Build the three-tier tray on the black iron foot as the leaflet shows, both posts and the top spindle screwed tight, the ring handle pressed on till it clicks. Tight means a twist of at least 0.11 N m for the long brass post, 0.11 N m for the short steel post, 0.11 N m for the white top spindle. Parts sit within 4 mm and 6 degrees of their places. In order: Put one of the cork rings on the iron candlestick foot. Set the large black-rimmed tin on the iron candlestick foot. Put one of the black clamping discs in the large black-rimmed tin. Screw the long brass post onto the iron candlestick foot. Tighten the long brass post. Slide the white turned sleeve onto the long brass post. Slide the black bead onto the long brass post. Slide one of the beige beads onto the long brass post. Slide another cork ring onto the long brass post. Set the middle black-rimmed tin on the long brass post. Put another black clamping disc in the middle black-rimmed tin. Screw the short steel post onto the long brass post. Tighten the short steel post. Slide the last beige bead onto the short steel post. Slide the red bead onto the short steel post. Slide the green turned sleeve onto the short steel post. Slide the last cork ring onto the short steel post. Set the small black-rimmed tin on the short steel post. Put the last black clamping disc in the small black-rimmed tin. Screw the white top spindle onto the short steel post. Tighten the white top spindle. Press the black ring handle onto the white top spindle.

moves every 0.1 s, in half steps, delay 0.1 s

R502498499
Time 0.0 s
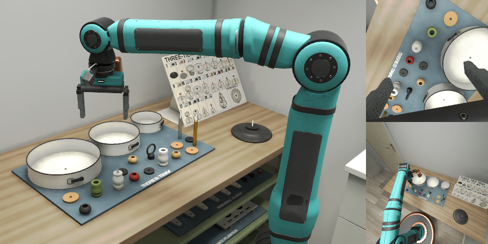C526 R450625513500600500400500500110

R496506493
R488520486500504500500
R473544476500506500500
R456568465500510500460
R442590457500512500460
R433604450501514502461
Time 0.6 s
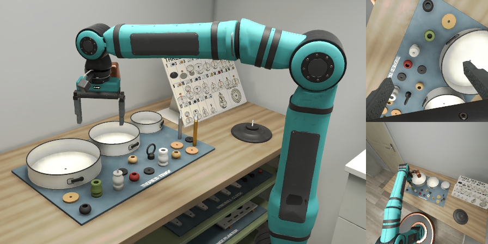C526 R447630511500600500400500502097

R429612446501516502500
R429612446501516502500
R432606448500514500500
R440596453500512500500
R451576461500510500500
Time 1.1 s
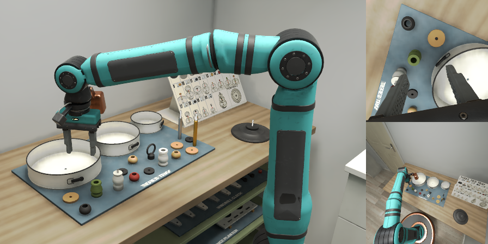C526 R433650501500600500401500512058

R463556470499508503500
R478534480499506503500
R490518490
hold
R500500496
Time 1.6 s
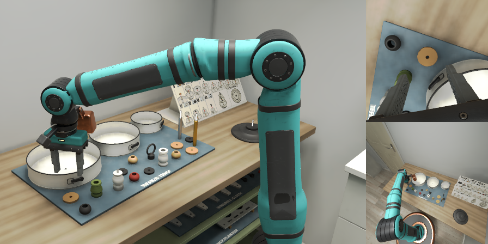C526 R426662496500600500401500517058

hold
R501498497
hold
hold
hold
R504496498
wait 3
R501498497
R501510497
R502526499
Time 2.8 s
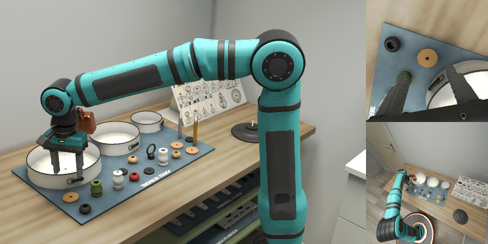C526 R426662496500600500401500517058

R502552499
R501572502
R500586500
R500590500
R502578499
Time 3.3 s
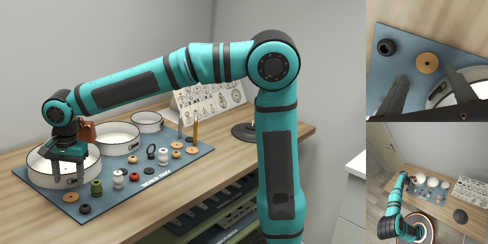C526 R426671496500600500401500517058

R504562498
R502538499
hold
R502506499
hold
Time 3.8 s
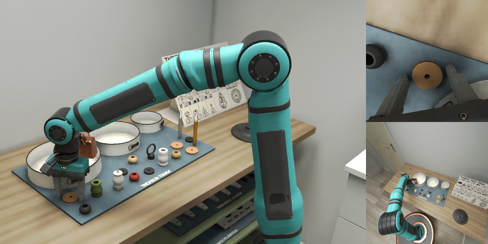C526 R426683496500600500401500517058

hold
R502498499500500500460
R502498499500500500460
R502498499500500500460
R501496497500500500490
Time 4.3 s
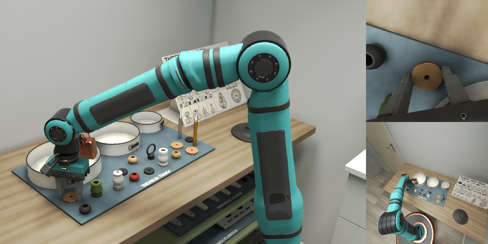C526 R426684496500600500401500517045

R502494499500500500490
R502476499500500500490
R505454502
R509418504
R514390508
R522384515
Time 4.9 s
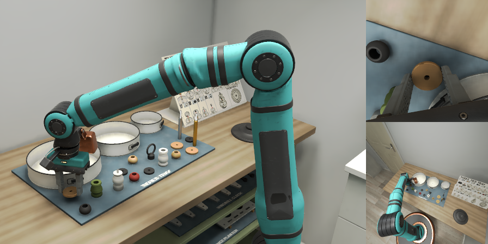C526 R426677497500600500401500517045

R532392526
R556420544502498499500
R581442565502496499500
R603460583502494499500
R617466595500494500500
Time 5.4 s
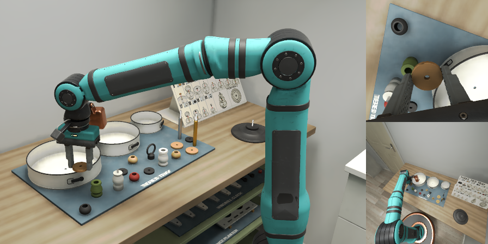C526 R435660504500600500401500516045

R623468599500494500500
R627470601502494499500
R627470601502494499500
R628472603502494499500
R628472603502494499500
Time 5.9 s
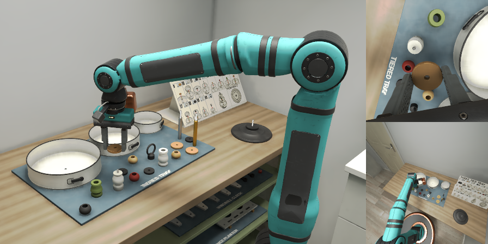C526 R458654523499600499401499512045

R628472603502494499500
R628470603502494499500
R628470603502494499500
R629472605502494499500
R629470605504494498500
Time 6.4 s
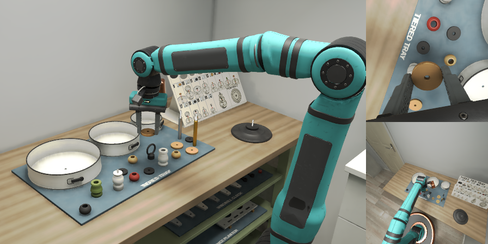C526 R481649542499600499400499508045

R629472605503494496500
R628470603503494496500
R626470604502492499500
R626472604
R629476605502494499500
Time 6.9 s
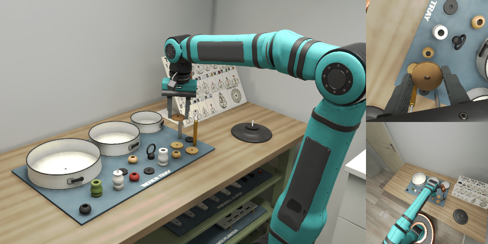C526 R505644561499600499400499504045

R629482605502494499500
R629490605501494497500
R629498605501492497500
R627514606
R626530604504494498500
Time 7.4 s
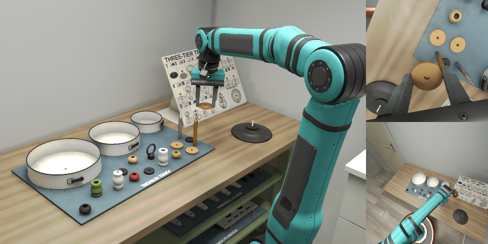C526 R529642581499600499400499500045

R625546602504494498500
R622552601502494499500
R621556600501494497500
R621556600501494497500
R621556600501494497500
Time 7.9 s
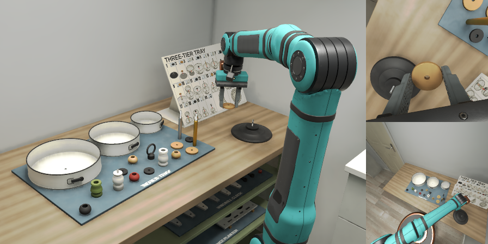C526 R552650600499600499400499496045

R620556598502494499500
R611552589502494499500
R599548580502494499500
R578536562
R556526547
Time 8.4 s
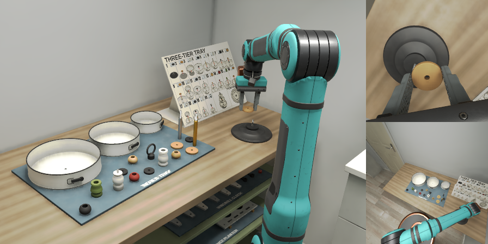C526 R572660617499600499400499492045

R534516529
hold
hold
hold
hold
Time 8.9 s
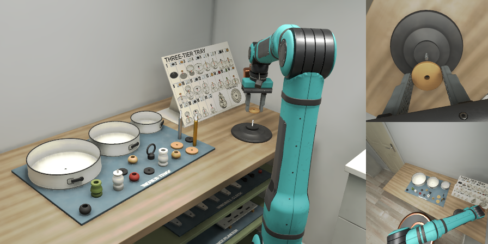C526 R578663622500600500400500492045

hold
hold
R499498498
R497498499
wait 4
R499506487
R500516475
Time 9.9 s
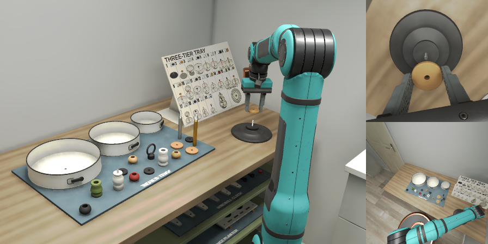C526 R578663622500600500400500492045

R500528470
R501532472
R501532481
R500528488
R500528496
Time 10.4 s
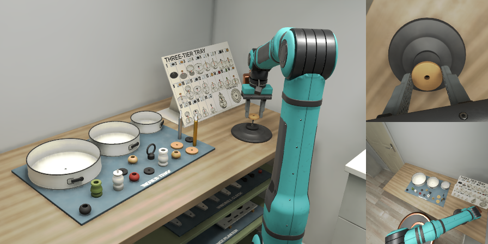C526 R578669618500600500400500492045

R501532497
R499538498
R499538498
R499530498
hold
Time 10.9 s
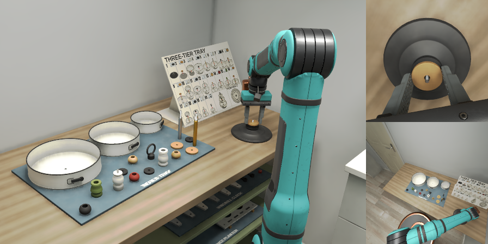C526 R578675617500600500400500492045

hold
hold
hold
R501498497500500500513
hold
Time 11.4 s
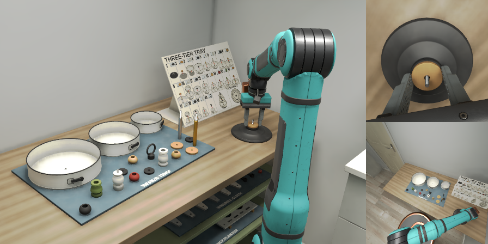C526 R578677617500600500400500492046

hold
hold
R500494500
R499478498
R495456496
R485428490500498500500
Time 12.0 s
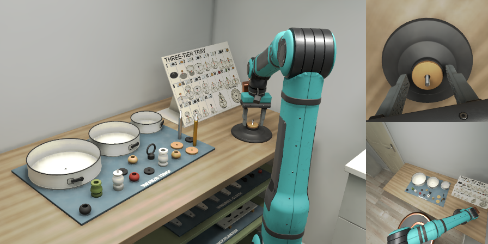C526 R578676617500600500400500492058

R472410483500496500500
R450410471500494500500
R427418456500490500500
R402430442500488500500
R387434432500486500500
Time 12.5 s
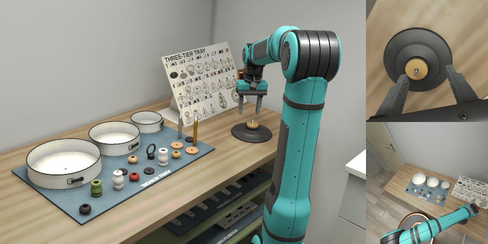C526 R570661613500600500401500488058

R378436428500484500500
R374438426501484502500
R372438425501484502500
R371438423499484503500
R369444424498484501500
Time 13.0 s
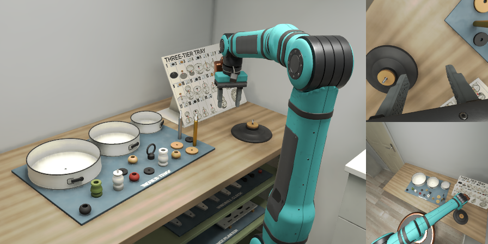C526 R547650600501600501402501478058

R368450422498484501500
R365466421498484501500
R363480418499484503462
R363490418499484503500
R360496417499482503500
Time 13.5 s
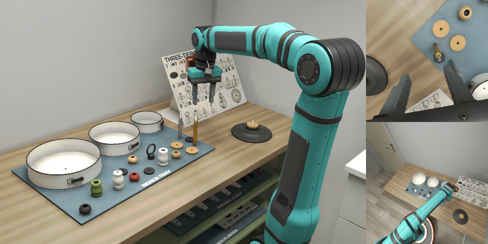C526 R522642586501600500405501468041

R360504417499482503500
R360510417498482501500
R361518419498484501500
R361520419498484501500
R361522419499484503500
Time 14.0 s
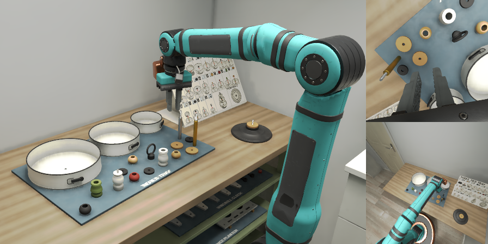C526 R496644571501600500410501457020

R361524419499484503500
R363524418499484503500
R363524418499484503500
R363524418499482503500
R363524418499482503500
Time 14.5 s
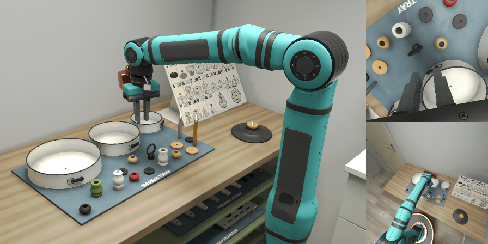C526 R470648557501600500414501448020

R361524419498482501500
R361524419498484501500
R361524419498484501500
R361524419499484503500
R361524419499482503500
